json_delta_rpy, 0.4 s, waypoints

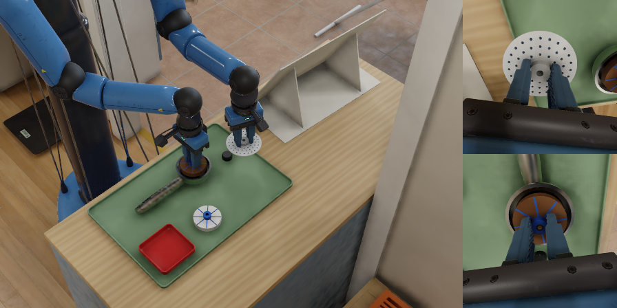R 446 30 67, 0 0 -100, -100 0 0, 21. L 504 171 90, 0 0 -100, -38 -92 0, 26. Base. Camera 1335 -650 1379, -48 44 -76, 69 73 -1

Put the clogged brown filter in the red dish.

{"right": {"position": {"x": 4.6, "y": -7.0, "z": 36.4}, "rotation": {"roll": 0.4, "pitch": 0.0, "yaw": 0.0}, "grip": 0.00}, "left": {"position": {"x": 0.7, "y": -0.2, "z": 0.3}, "rotation": {"roll": 0.1, "pitch": -0.1, "yaw": -0.6}, "grip": 0.00}}
